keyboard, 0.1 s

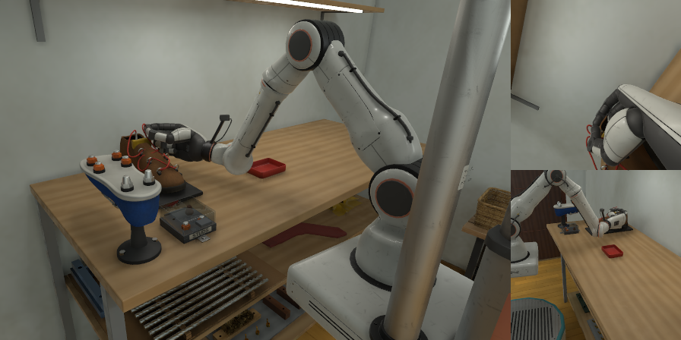R -321 292 1003, -91 -19 -36, -38 4 92, 0, tips 24 56 155, 27 75 157, 9 64 89, -14 61 80, -31 60 72. Base. Camera 445, 2 37 93, 100 -4 0

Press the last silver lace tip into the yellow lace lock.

-
